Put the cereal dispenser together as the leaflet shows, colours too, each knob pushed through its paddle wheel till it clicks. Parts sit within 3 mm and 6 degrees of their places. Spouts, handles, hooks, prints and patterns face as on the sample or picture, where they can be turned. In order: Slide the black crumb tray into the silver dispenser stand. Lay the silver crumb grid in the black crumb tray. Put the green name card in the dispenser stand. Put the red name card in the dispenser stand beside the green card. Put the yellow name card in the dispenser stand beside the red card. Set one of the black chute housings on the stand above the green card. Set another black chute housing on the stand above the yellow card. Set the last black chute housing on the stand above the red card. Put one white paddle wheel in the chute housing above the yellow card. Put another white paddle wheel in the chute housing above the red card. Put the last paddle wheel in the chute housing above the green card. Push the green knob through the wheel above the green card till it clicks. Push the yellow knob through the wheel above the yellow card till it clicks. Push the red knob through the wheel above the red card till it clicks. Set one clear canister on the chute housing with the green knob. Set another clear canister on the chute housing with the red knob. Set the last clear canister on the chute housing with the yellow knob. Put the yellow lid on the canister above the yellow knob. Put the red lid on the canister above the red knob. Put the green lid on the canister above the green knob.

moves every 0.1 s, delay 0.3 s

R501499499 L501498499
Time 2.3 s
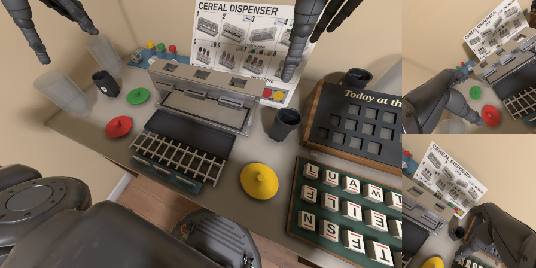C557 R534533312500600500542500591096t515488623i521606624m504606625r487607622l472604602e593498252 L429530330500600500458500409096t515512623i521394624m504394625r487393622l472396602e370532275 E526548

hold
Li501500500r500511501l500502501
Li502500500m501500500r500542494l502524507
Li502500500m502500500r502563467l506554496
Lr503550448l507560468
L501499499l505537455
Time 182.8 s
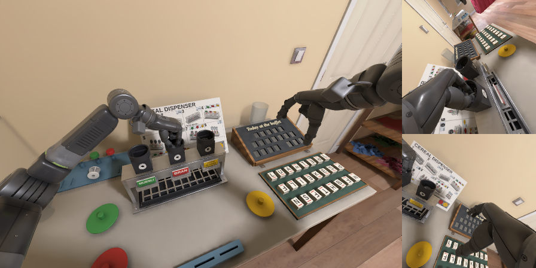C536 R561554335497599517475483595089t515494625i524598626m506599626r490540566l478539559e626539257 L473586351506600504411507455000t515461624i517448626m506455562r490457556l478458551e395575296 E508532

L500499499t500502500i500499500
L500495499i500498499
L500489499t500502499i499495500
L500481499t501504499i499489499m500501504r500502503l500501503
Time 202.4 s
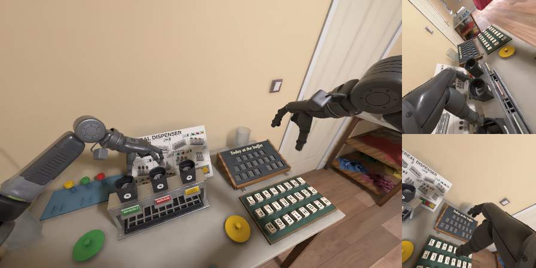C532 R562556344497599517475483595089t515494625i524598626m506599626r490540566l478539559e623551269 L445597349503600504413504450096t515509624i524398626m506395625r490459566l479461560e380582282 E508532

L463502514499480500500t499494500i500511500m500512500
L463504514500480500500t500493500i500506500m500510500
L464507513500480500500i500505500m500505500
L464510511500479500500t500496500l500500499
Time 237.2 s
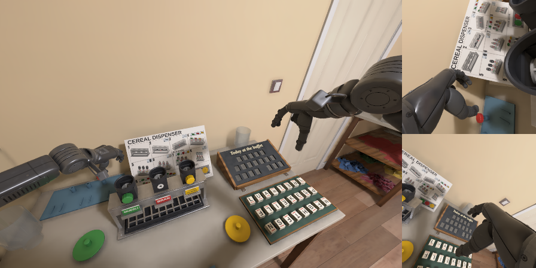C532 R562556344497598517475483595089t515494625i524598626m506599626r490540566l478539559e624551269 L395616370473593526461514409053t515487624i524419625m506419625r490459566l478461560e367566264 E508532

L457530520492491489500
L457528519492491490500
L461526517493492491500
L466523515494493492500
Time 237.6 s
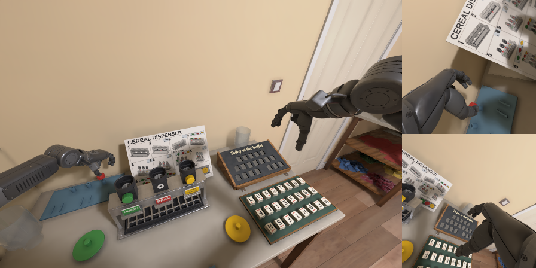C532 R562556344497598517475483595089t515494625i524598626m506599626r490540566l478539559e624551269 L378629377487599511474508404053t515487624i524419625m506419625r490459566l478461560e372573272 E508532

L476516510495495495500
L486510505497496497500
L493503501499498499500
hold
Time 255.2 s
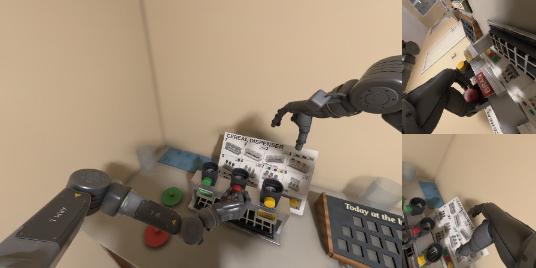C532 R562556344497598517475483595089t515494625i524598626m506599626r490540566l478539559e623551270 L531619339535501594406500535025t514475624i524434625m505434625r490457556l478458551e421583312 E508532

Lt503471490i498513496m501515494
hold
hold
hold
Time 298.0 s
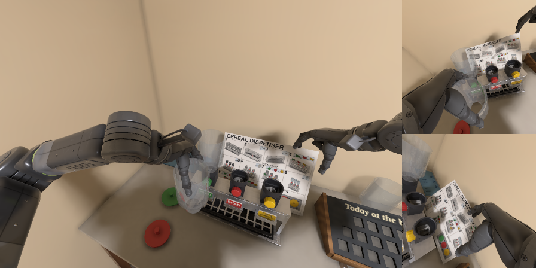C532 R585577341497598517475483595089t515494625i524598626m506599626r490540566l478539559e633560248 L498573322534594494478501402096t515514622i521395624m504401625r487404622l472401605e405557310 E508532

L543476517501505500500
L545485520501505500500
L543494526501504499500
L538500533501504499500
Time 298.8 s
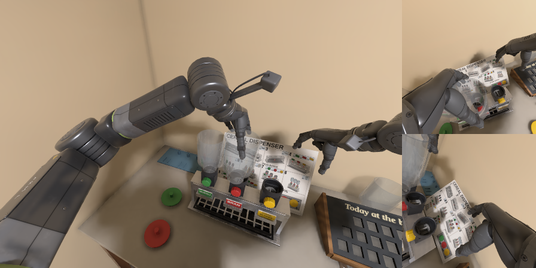C532 R585577341497599517475483595089t515494625i524598626m506599626r490540566l478539559e632560248 L532559340532594489465501406096t515515622i521395624m504401625r487404622l472401605e437549319 E508532

L499507501
hold
hold
hold
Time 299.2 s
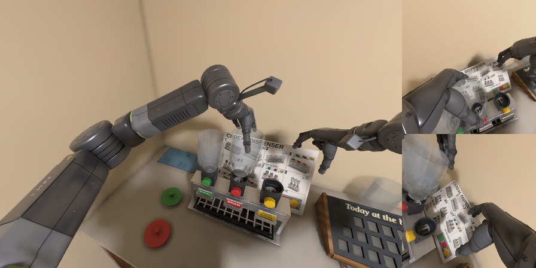C533 R584577341497599517475483595089t515494625i524598626m506599626r490540566l478539559e632559248 L536563347532594489462502407096t515514622i521395624m504401625r487404622l472401605e439550319 E508532

hold
hold
L498498499
hold
hold
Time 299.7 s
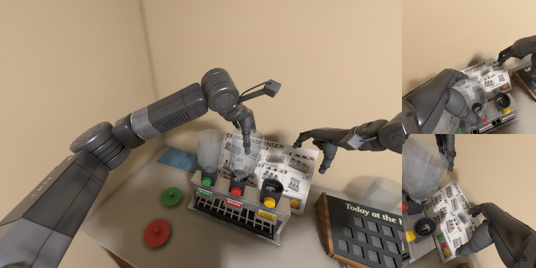C532 R584576341497599517475483595089t515494625i524598626m506599626r490540566l478539559e632559248 L536564347533594489463502407096t515515622i521395624m504401625r487404622l472401605e439551319 E508532

hold
hold
L497498498
hold
Lt499484504i499508502m501505501
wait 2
L499500501498500501500
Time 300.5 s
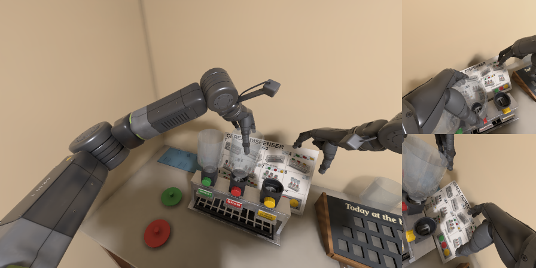C532 R584576341497598517475483595089t515494625i524598626m506599626r490540566l478539559e632559248 L536564347533594489463503407096t515515622i521395624m504401626r487404622l472401605e438551319 E508532

L500502503496500501500
L500504502
L499506500498500500500
L498507499
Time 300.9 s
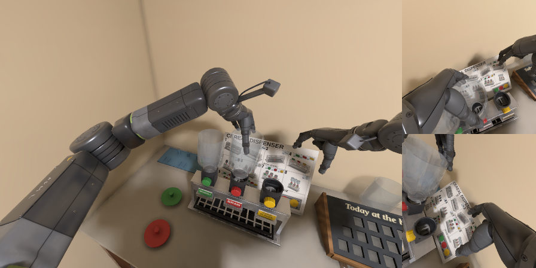C532 R584576341497598517475483595089t515494625i524598626m506599626r490540566l478539559e632559248 L536564348532594487463500407096t514515622i521395624m504402626r487404622l472401605e439551319 E508532

L498506499
L498506499
L499507499
L499509499t501483505i499507502m500504500r501501500
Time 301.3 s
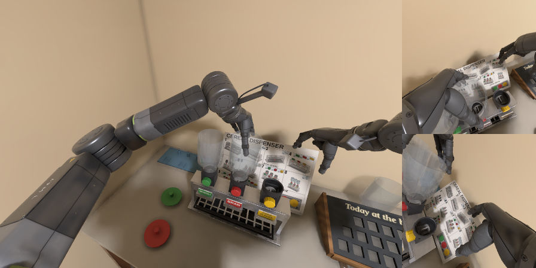C532 R584576341497599517475483595089t515494625i524598626m506599626r490540566l478539559e632560248 L536568348532594485463498407096t514515622i521395624m504402626r487404622l472401605e439553319 E508532

L499508499
L498504499
hold
hold
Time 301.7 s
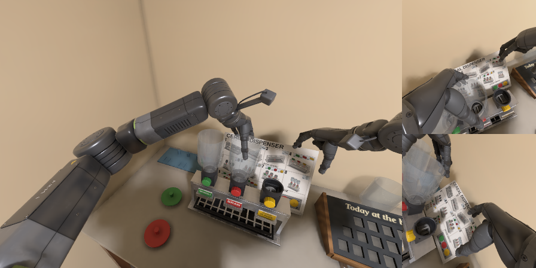C532 R584576341497598517475483595089t515494625i524598626m506599626r490540566l478539559e632559248 L536571348532594485463498407096t514517621i521395624m504401626r488404622l472401605e438556319 E508532

hold
L499500499t501491503i500503501m500502500r500501500
L499501499t500501500i500499500m500501500r500501500
Lm500499500r500499500l500499500
Lt500502499i500498499m500498500r500498500l500498499
Lt500502499i500497499m500497500r500497500l500498499
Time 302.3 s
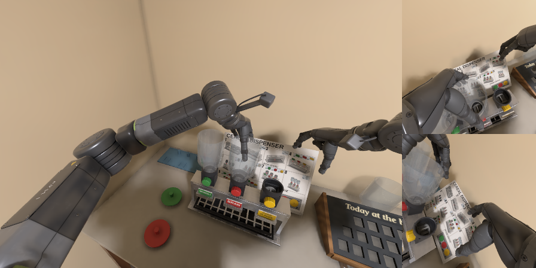C532 R584576341497598517475483595089t515494625i524598626m506599626r490540566l478539559e632559248 L536572348532594485463498407096t515517621i521395624m504401626r488404622l472401605e438556319 E508532

L498498499t500503498i500496498m500497500r500496500l500497499
L498494499t500506496i500490494m500487495r500487497l500492495
L499487499t500504497i500486492m500486494r500484495l500488492
L499476499t500501499i500489494r500486494
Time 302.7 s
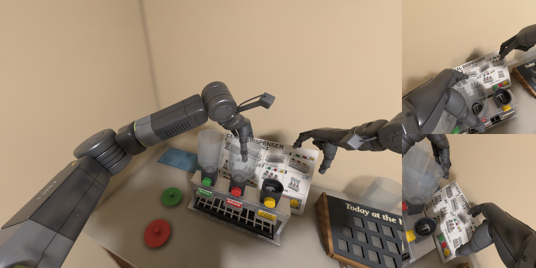C532 R585576341497598517475483595089t515494625i524598626m506599626r490540566l478539559e632559248 L536572348532594485463498407096t515520620i521393624m504399626r488401622l472400605e438556319 E508532

L499469499t500498500m500495497l500494495
L499472499
L499481499t500499500
L499490499
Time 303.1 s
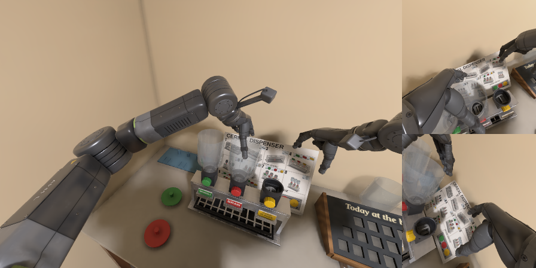C532 R585576341497599517475483595089t515494625i524598626m506599626r490540566l478539559e633559248 L536568348532594485463498407096t515525617i521385620m504385621r487386617l472389597e439554319 E508532

L498495499
hold
hold
hold
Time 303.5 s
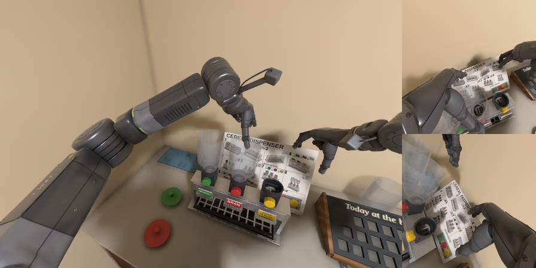C532 R584576341497598517475483595089t515494625i524598626m506599626r490540566l478539559e632559248 L536560348532594485463498407096t515522618i521385620m504384619r487383615l472387595e441549319 E508532

hold
hold
R497498498
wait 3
Ri500502499
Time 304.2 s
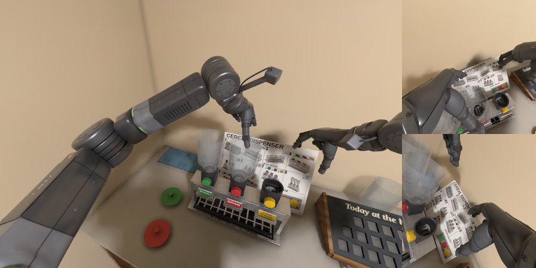C532 R584576341497599517475483595089t515494625i524598626m506599626r490540566l478539559e632559248 L536559348532594485463498407096t515522618i521385620m504384619r487383615l472387595e441549319 E508532

Rt500494498i499509496m500504498r500500503l501500501
Rt497483493i498519490m500514494r499505523l501498510
Rt500475487i498526485m499522490r495535546l498514537
Rt501476484i498521486m498522488r494577538l493554542
Rt501486488i499513490m498515490r498582513l491581515
Rm499510492r501548494l492566490
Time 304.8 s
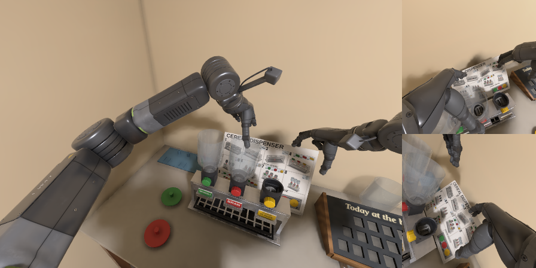C532 R584576341497598517475483595096t514488622i523608622m506604623r490540574l479538562e632559248 L536559348532594485463498407096t515522618i521385620m504384619r487383615l472387595e441549319 E508532

Rr503518492l498532482
Rm500503498r502508495l500510490
Rl500505494 E495500
Rl500503497 E475501
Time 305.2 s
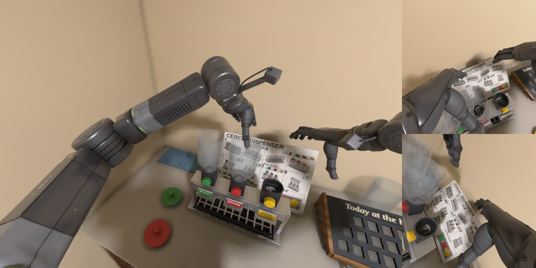C532 R584576341497598517475483595096t515464607i521630607m504629609r486624609l469617592e632559248 L536559348532594485463498407096t515522618i521385620m504384619r487383615l472387595e441549319 E508532

Rr500501499l500501499 E443501
Rl500501499 E409501
E383501
E370501
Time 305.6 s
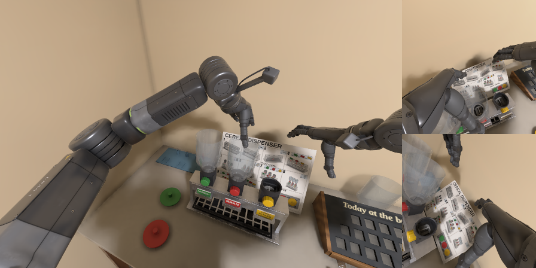C533 R578576345496598517470483594096t515464607i521630606m504631608r488631605l470624584e631559255 L530559350533594487467498405096t515522618i521385620m504384619r487383615l472387595e436549316 E505532

E374501
E395501
E429501
hold
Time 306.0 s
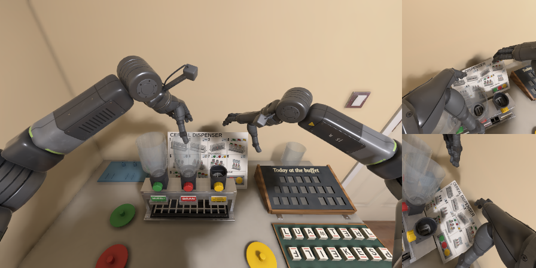C533 R513576368489598513430483569096t515464607i521630606m504631608r488631604l469625583e603559314 L468559350535594504516498401096t515522618i521385620m504384619r487383615l472387595e401549276 E477532

hold
hold
hold
hold
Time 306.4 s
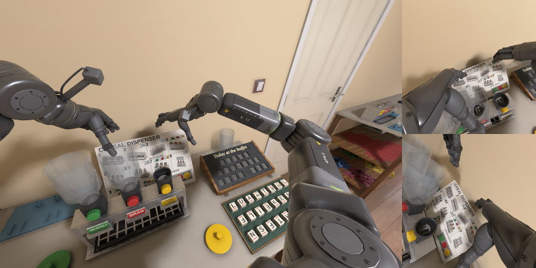C533 R470576366485598509412483545096t515464607i521630606m504631608r488631604l469625583e572559341 L433559335532594514545498410096t515522618i521385620m504384619r487383615l472387595e391549245 E459532

hold
Ri500499501r500499501
R503500502500502501500t500506506i500494506m500494506r500494505l502495506
R507503507499505502500t500512509i500488510m500488510r500488510l502491510
R514507516498509504500t500511509i500488510m500487510r500488509l502490510
R519511524497513505500t500508505i500494504m500494504r500495504l501496504
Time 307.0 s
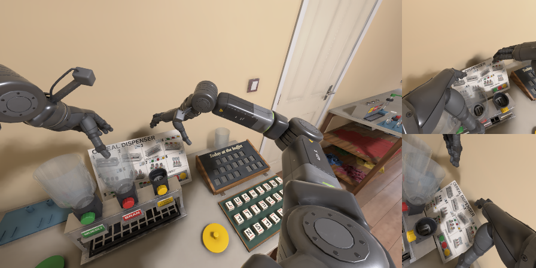C533 R469576366485598509412482545096t515465608i521628608m504629610r488629606l470624585e571559342 L432559334532594514545498411096t515522618i521385620m504384619r487383615l472387595e391549244 E459532

R523513530496516506500t500504503i500498501r500497502l500497503
R525514533496518507500t501509504i500491503m500495501
R526515534496518507500t500496497i500498501m500498501
R525515533497518507500t500497498m500499501
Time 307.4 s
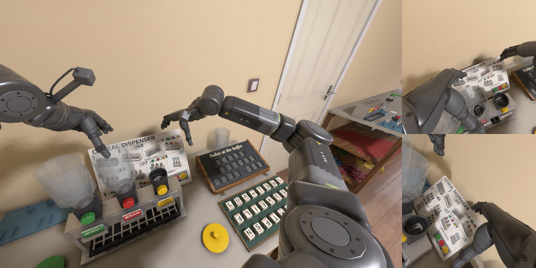C533 R476581376480598508422479559096t515477617i521618617m504618618r488619614l472616594e577560338 L432559335532594514545498411096t515522618i521385620m504384619r487383615l472387595e391549244 E459532

R526515533497518507500t500506502i500499501m500499501
R526514533496518507500t501524508i499489504m500493502
R525514532496518507500t500499500i500501500m500501500
R525514533496518507500
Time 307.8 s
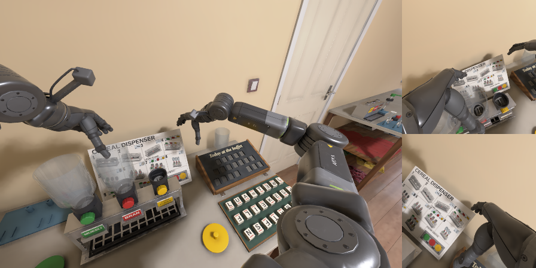C533 R484586388473596508439476576096t515477617i521615618m504616619r488617615l471614596e583560335 L432559334532594514545498411096t515522618i521385620m504384619r487383615l472387595e391549244 E459532

R525515533497518507500m500504499
R525515532497518507500
R525515532497518507500t500498499
R525514533496518507500
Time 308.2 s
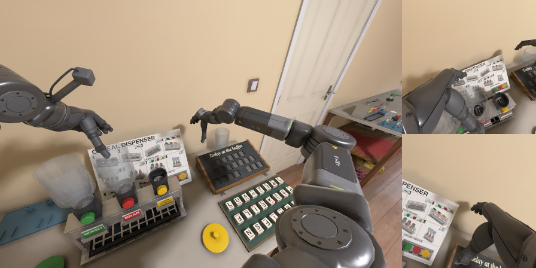C533 R496594404465593510466477591096t515480618i521615619m504616619r488617615l471614596e586560332 L432559334532594514545498411096t515522618i521385620m504384619r487383615l472387595e391549244 E459532

R525514532496518507500
R525514532496518507500e493503505
R525514532497518507500
R525513533497518507500
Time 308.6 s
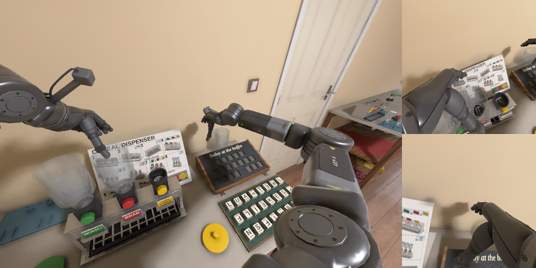C533 R504599417460590514489480597096t515478618i521615619m504616619r488617615l471614596e586561333 L432559334532594514545498411096t515522618i521385620m504384619r487383615l472387595e391549244 E459532

R525515532496518507500
R525515533496518507500
R525515532496519507500
R524514532497518507500
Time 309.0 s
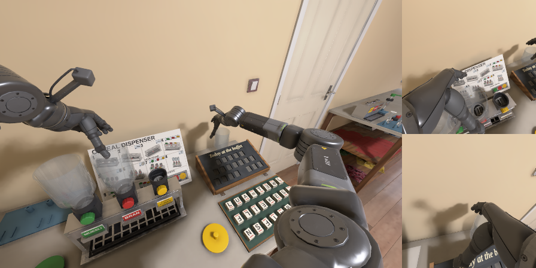C533 R516606433454587520519487597096t515478617i521615618m504616619r488617615l471614596e581564335 L432559334532594514545498411096t515522618i521385620m504384619r487383615l472387595e391549243 E459532

R523512530497517506500
R521511527497516505500
R515508520498512504500
R509505512499508503500
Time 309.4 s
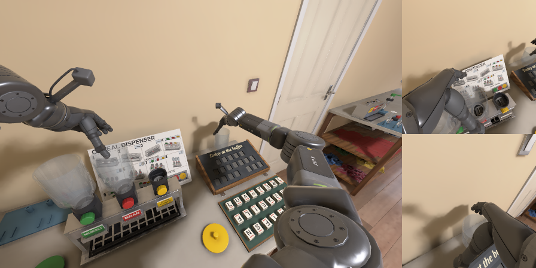C533 R525613447452583527543496590096t515478617i521615618m504616619r488617615l471614596e572569339 L432559334532594514545498411096t515522618i521385620m504384619r487383615l472387595e391549243 E459532

R505501505
hold
hold
hold
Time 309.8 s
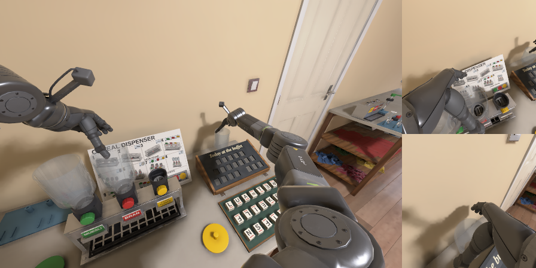C533 R530616453452582531554500584096t515478617i521615618m504616619r488617615l471614596e565571342 L432559334532594514545498411096t515522618i521385620m504384619r487383615l472387595e391549243 E459532

R499498498
hold
hold
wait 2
R500503498
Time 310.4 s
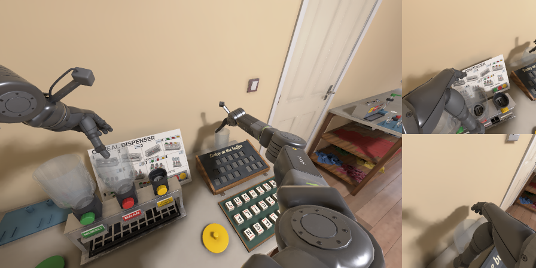C533 R530616454452582531554500584096t515478617i521615618m504616619r488617615l471614596e565571342 L432559334532594514545498411096t515522618i521385620m504384619r487383615l472387595e391549243 E459532

R501510498
R501519499
R501524500
R500521499
R500514498
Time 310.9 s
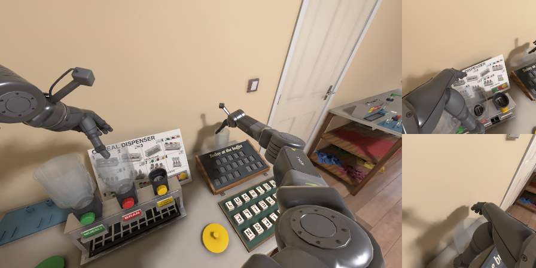C533 R530619454452582531554500584096t515478617i521615618m504616619r488617615l471614596e564572342 L432559334532594514545498411096t515522618i521385620m504384619r487383615l472387595e391549243 E459532

R500506498
hold
hold
hold
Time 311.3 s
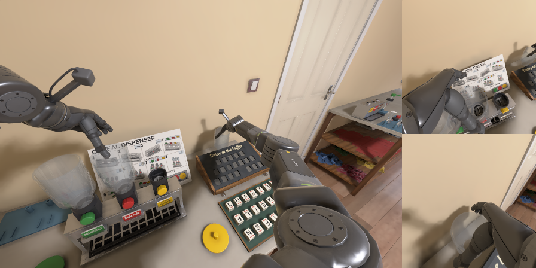C533 R530628454452582531554500584096t515478617i521615618m504616619r488617615l471614596e561575342 L432559334532594514545498411096t515522618i521385620m504384619r487383615l472387595e391549243 E459532

R500498498
Rt500505503i500495503m500495503r500496503l501495504
hold
Ri500495503m500495503r500495503l500496503
Rt500505503i500496503m500495503r500495503l500494504
Rt500505503i500496503m500495503r500495503l500493505
